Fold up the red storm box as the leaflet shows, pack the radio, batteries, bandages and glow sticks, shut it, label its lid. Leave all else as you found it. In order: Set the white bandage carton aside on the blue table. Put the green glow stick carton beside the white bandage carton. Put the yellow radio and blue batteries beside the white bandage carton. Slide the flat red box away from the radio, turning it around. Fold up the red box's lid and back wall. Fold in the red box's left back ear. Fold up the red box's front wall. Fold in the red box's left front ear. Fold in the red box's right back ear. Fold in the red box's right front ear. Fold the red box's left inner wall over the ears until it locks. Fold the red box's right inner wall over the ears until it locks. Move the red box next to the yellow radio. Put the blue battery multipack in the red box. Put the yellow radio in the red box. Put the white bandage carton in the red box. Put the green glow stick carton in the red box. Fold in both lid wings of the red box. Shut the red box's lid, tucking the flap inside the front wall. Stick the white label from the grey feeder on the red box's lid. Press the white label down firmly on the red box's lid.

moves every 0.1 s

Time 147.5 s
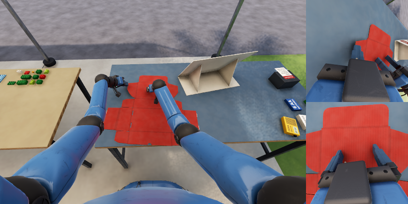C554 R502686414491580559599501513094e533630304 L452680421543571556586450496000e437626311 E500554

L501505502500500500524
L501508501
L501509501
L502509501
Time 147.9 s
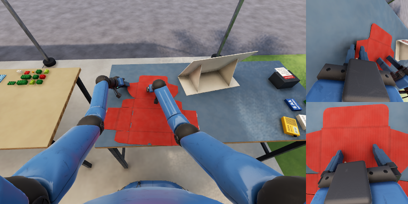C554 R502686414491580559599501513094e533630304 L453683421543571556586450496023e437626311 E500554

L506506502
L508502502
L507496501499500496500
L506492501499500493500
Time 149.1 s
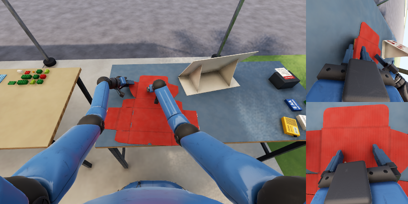C554 R503686414492580560599500513093e533630305 L461679421556561556575434497025e438625312 E500554

hold
hold
L504503501499501499475
L500500502
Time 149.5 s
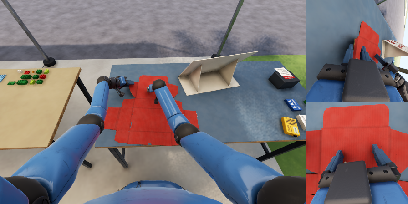C554 R503686414491580559599501513093e533630304 L461679421557561555575434497025e437625312 E500554

hold
R501508499 L500501502
R501496497
R501483494
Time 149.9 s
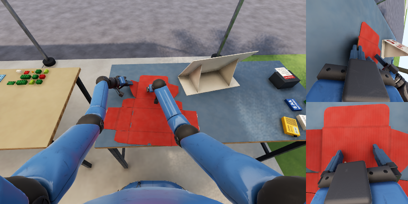C554 R503684412492581559599501513094e533631303 L461679421558561555574433497003e437625311 E500554

R501477490
R502484482
R504492468502499500500
R505497455503498500500
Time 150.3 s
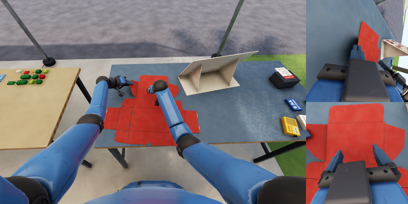C554 R504678402491580560599500514094e535638294 L461678421558560555574432496002e437624311 E500554

R505500449503498500500
R505500449503498501500
R506501449503498501500
R506501448504498500500
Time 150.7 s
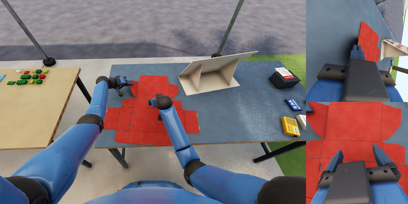C554 R506678379488576564598500518094e542649272 L461678421558560555574432497002e437625311 E500554

R506501448504499500500
R505500449503499501500
R505500449503498501500
R505501449503498501500
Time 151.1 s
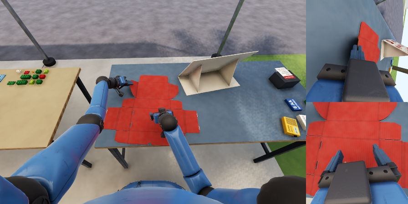C554 R509678356486573567598500520094e550654250 L461678421558560555574432497002e437625311 E500554

R505504451503498501500
R504507457503498500500
R503513473
R501518490
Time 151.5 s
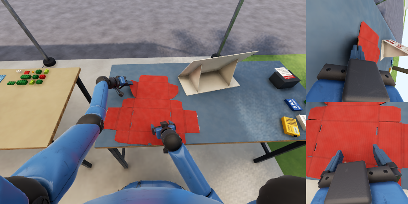C554 R510682341485570569598500522094e560653234 L461678421558560555574433497002e437625311 E500554

R500517499
R500513501 L500499500501500501500
R500509501 L500489497508500501500
R500509501 L500477494516500500500
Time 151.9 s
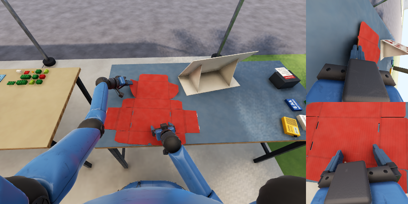C554 R510686341484570570598501522094e561653232 L461675420557556560574434491002e437628308 E500554

R501510500 L499471490519500498500
L499471488519501497500
L499474487518501497500
R501510500 L499475485518502497500
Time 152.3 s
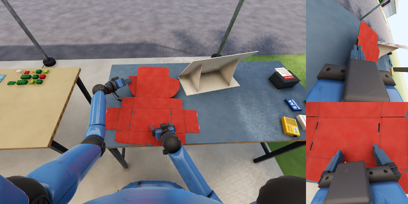C554 R510686342484569571598500522094e561653233 L460663414559534573572437472002e438640294 E500554

L499476483518502497500
L499477481518502497500
L499479480518502497500
L499481479518503497500
